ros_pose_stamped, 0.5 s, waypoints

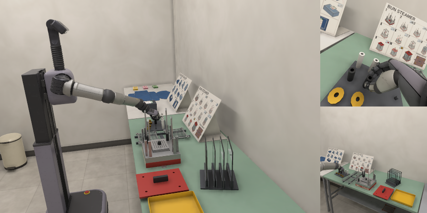R 655 85 831, 13 42 -90, 96 -30 0, 17, tips 12 25 105, 20 55 105, 5 54 105, -8 34 55. Base. Camera 409 -1777 1503, 15 94 -29, 98 -17 -6
pose: {position: {x: 0.6553, y: 0.0845, z: 0.8312}, orientation: {x: -0.784, y: -0.578, z: -0.182, w: 0.132}}
gripper: {position: 0.0173}
thumb: {thumb_x: 0.0122, thumb_y: 0.0247, thumb_z: 0.1048}
index: {index_x: 0.0200, index_y: 0.0551, index_z: 0.1051}
middle: {middle_x: 0.0051, middle_y: 0.0540, middle_z: 0.1053}
ring: {ring_x: -0.0082, ring_y: 0.0338, ring_z: 0.0550}
base: {forward: 0.0000, left: 0.0000, turn_left: 0.000}

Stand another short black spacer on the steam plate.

pose: {position: {x: 0.6555, y: 0.0845, z: 0.8281}, orientation: {x: -0.784, y: -0.578, z: -0.183, w: 0.132}}
gripper: {position: 0.0000}
thumb: {thumb_x: 0.0138, thumb_y: 0.0425, thumb_z: 0.0992}
index: {index_x: 0.0184, index_y: 0.0460, index_z: 0.1030}
middle: {middle_x: 0.0051, middle_y: 0.0446, middle_z: 0.1024}
ring: {ring_x: -0.0082, ring_y: 0.0338, ring_z: 0.0520}
base: {forward: 0.0001, left: 0.0000, turn_left: 0.000}
